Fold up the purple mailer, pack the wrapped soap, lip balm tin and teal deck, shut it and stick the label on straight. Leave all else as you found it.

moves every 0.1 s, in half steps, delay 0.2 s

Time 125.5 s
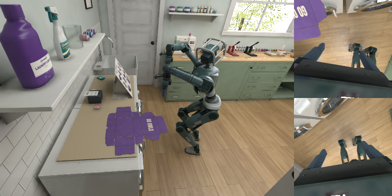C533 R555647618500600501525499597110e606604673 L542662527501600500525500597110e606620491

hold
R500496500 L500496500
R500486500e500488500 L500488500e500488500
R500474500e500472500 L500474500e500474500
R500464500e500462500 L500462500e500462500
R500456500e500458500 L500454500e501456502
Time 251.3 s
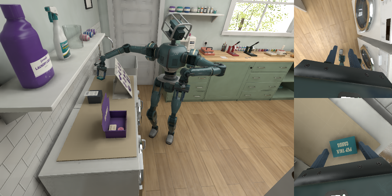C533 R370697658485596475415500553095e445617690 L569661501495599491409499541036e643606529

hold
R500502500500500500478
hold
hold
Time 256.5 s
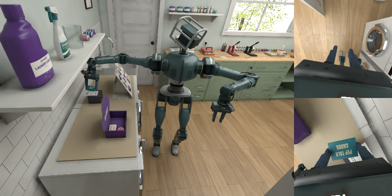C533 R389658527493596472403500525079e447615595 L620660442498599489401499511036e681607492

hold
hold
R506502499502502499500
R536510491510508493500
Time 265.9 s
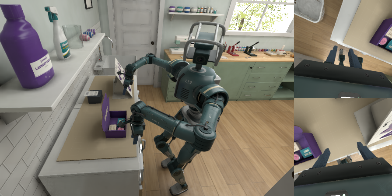C533 R458664532474597505510498599086e513611593 L483661397490599498476500597036e551607357

B511512469
B508510476
B505507484
B503503492
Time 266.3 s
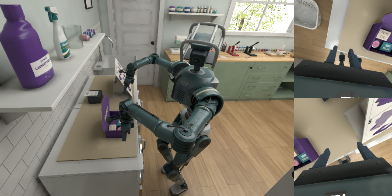C533 R460664538475597507520498598086e521611593 L471661402490599499486500599036e535607354

hold
hold
hold
hold
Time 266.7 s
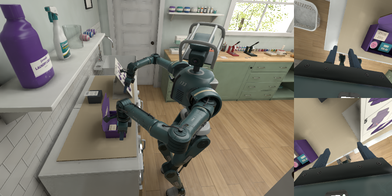C533 R460664539475597508521498598086e522611594 L470661403489599499487500599036e533607354

hold
hold
R485494479500474500460 L491490500502516499500
R467486456499448498460 L484480499504532498500
R460484448501440497460 L483482502504536500500
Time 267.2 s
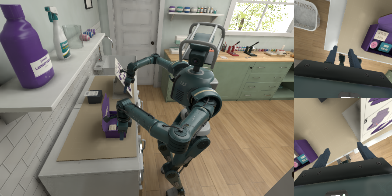C533 R460664539475597507518498598086e521611593 L470660403490599500489499599036e532607354

R463484449501440497460 L488488506503536501500
R464484451499440498466 L492492511503536501500
R464486451499440498500 L492494511504536500500
R464486451501440497500e463490463 L489496510504536500500e497502504
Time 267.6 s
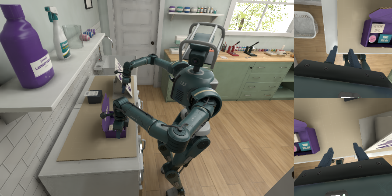C533 R451660527477597496473498596054e513610586 L466657403490599505517496598036e531607355

R466486450501440497500 L485496510503536501500e488496511
R466484450500440500500 L479494511503536501500
R465484453499440498500 L475494513504536503500
R465486453499438498500 L471494513504536503500
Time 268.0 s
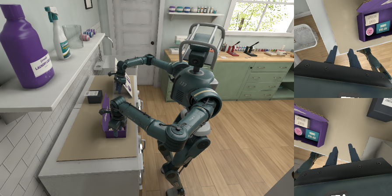C533 R443657516484598486432499574034e504608577 L463656406493599511544494590036e528607358

R467486452500438500500 L463492512504536503500
R468486454500442500500 L460490514504536503500
R466484455499442498500 L458488515502534504500
R467486456499442498500 L457488517502534504500
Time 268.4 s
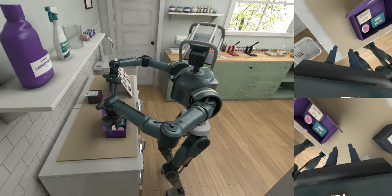C533 R436654506494598480406501535034e496608563 L456654408495599516567492574036e523607363

R470488459500448500500 L456488520502536504500
R479492472501464502500 L459490521502534504500
R489494488501482502500 L464490523502530504500
R496498497500494500500 L471492522502526504500
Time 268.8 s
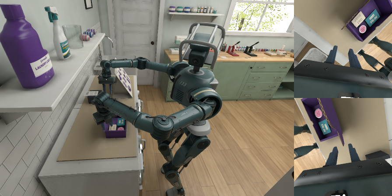C533 R429651496505598479400504495034e490607546 L446651412498598519585492553036e515607373

R499500498500498500500 L476494519500524504500
L481498516500522504500
R500500500 L484498517502518504500
L486500516501518502500
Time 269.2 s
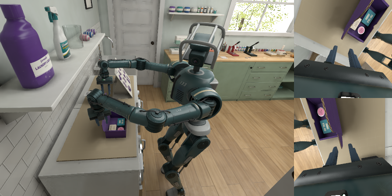C533 R429651495506598480401504489034e490607545 L440650417499598520594494534036e510606381

L490500516499518503500
L492502515499518503500
L494502514501516502500
L495504512501514502500
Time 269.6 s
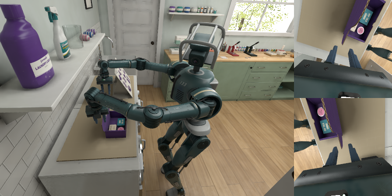C533 R429651495506598480401504490034e490607545 L438650421500598521598495521036e508606387

L496504509501512502500e496494511
L498502505
hold
hold
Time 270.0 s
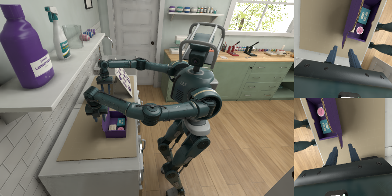C533 R429651495506598480401504490034e490607545 L436651423502598521599496511036e507605389

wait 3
R498500501 L500498500
hold
L500498500
hold
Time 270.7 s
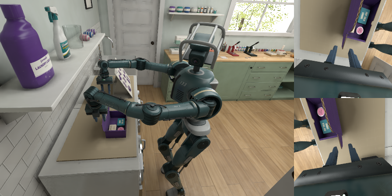C533 R428651495506598480401504490034e490607545 L436650423501598521599496511036e507605389

hold
R505524497500502500500 L502522508500502500500
R510546497e505518520 L502546517500504500500
R511554499500504500500 L500556518500504500500
R512548496 L500548518498504501500
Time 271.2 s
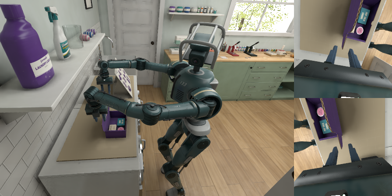C533 R429654495505598480401503490034e490609546 L437653424502598521599496510036e507608390

R508530498500502500500 L503528510
L502510504
hold
R500500500500500500466 L500500500502500499464
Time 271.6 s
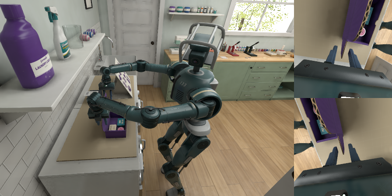C533 R431663495505598480400503493034e491612549 L437662427502598520600497508036e506611390

R500500500
L500500500500500500500
hold
hold
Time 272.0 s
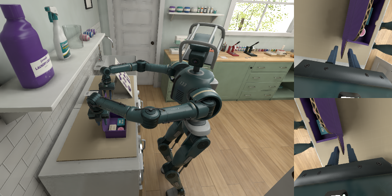C533 R431663495505598480400503493016e491612549 L437662427502598521600496508023e506612390

hold
hold
hold
R509500500501522502500 L510498502499478503500
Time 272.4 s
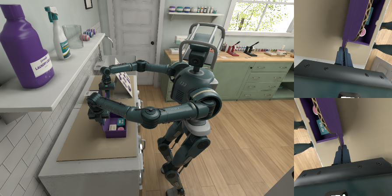C533 R431663495505598480400503493002e491612549 L437662427502598521600497508002e507612390

R518500500500546504500 L519498502500454504500
R522500500500554504500 L521498505500448504500e524496450
R521500498500554504500 L520500508500448504500e520490461
R521502496497554504500 L520500508502446504500e519490466
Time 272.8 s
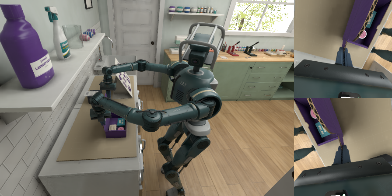C533 R434663494497598480401501515002e493612556 L439662427494598520596500530002e510611382

R520502495497554504500 L518500509502446504500
R519500493497554504500 L517500512502446504500
R516502492497554504500 L517502512505446504500
R515502490497554504500e502490504 L515502512505448504500
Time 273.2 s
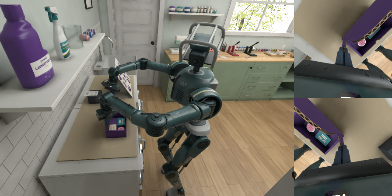C533 R438663493485597482415497553002e495612562 L443662429483597515576503565002e513610376

R515502490496554502500e500490500 L514502513505448504500
R514502488495554503500e496496493 L512502514505446504500
R512504487495554503500e495500489 L510504515507446505500
R510504488495554503500e494500488 L510504515507446505500
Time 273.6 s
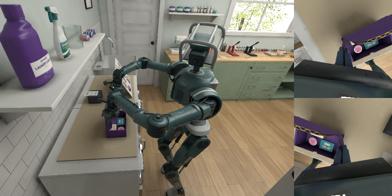C533 R442663491475596488443496582002e495610562 L447662432474596508544505590002e514609375

R510504488495554503500e494498483 L508504516507446505500
R507504487493554504500e491498478 L506504517507448505500
R507504487491550505500 L505504513506450508500
R511510495494532514500 L511510508505468518500
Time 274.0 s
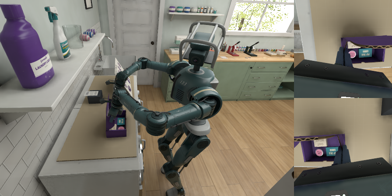C533 R444664487467594495480498598002e494610558 L449663436467595499504502600002e512609378

R519516502496512527500 L519516502502490530500
R523518506498504532500 L522518500499498534500
R522522504498502532500 L521522498499498534500e513512478
R519524506498502530500 L521524496499498534500
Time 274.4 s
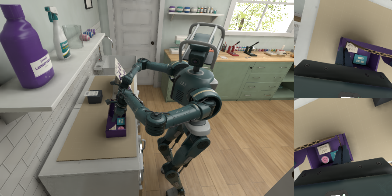C533 R447666486451587498499502600002e495612560 L451665438452587494486499599002e514610375

R519524506498502530500 L519524497498498532500
R516526505498502532500 L519526497499500534500
R513528504498502532500 L516528496499500534500
R512528505498502530500e503534496 L514528497499498534500
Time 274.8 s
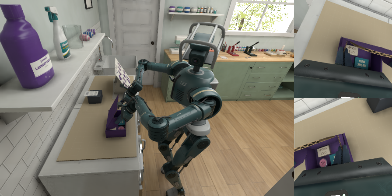C533 R451670486430571496498503600002e496618563 L455670439430571493487497599002e516615372

R510526506497502529500e503534492 L513526498499498530500
R507518505497502517500e502522495 L510518497500500518500
R502508504
hold
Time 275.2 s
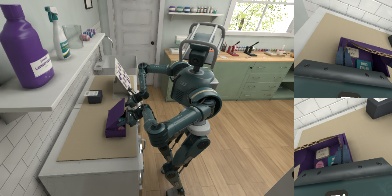C533 R454675486415552494496505600002e496624561 L458674439415552492488496599002e516623373

hold
L503504496504498498520
hold
L501502497502500499500
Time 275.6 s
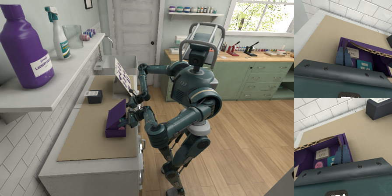C533 R454676487414551494497505600002e496624561 L458675439414551492488495599005e516623372

hold
hold
hold
L518488500500502496500
L550466497500502491500e508476485
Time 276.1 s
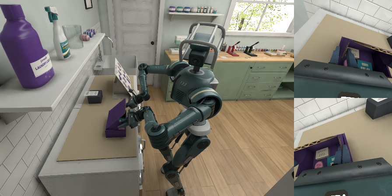C533 R454676487415552494497505600002e496624562 L459675438415551492487495599022e517623372

L558452486500502482500e516456469
L542454468501502466500e528442459
L525448465502500456500
L518436478508496453500
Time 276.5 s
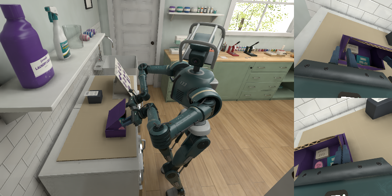C533 R454676487415552495497505600002e496624562 L468668436421561493489496599022e521615365

L513428503512490458500
L506424529515482463500
L497440555515480468500e461456556
L488468578512482471500
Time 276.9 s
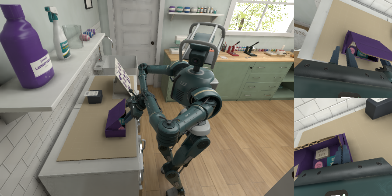C533 R454676487415552495497505600002e496624562 L471653433444583495481493598022e521603365

L481486590511482474500
L480490593511482477500
L484500571508486485514
L492514533504494494500
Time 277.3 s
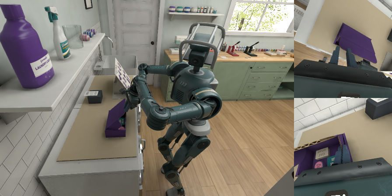C533 R454676487415552495497505600002e496624562 L468646451465593497465490593022e510599384

L498518505
L499510498
hold
hold
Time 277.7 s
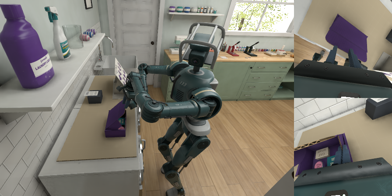C533 R454676487415552495497505600002e496624562 L467648458470595497460490591036e508601388

hold
hold
R500500500501500502520
hold
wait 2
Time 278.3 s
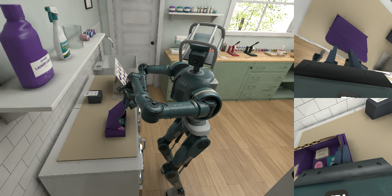C533 R454676487415552495497505600009e496624562 L467648458469595498460489591036e508601388

hold
hold
R519488502
R551468503
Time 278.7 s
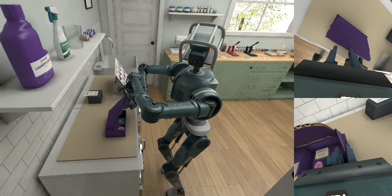C533 R454676487414551495497505600022e496625561 L467648458469595498461489591036e508601388

R548462525502498490540
R509472563508492471540e536446576
R475486574506482459540e557432599
R455492557496476457540
